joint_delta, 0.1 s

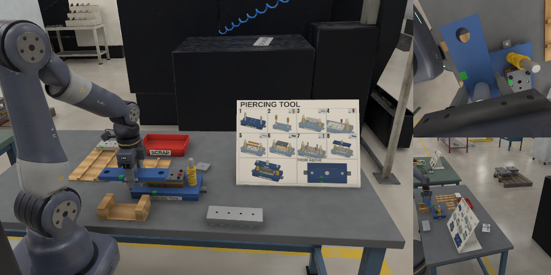R joints 22 10 117 0 53 -114, 323 -109 104, 0 0 -100, 100 2 0, 54. Torso joints 487. Base. Camera -494 -471 650, 89 14 -43, 13 -99 -4

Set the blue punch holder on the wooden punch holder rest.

R474465574503464524490
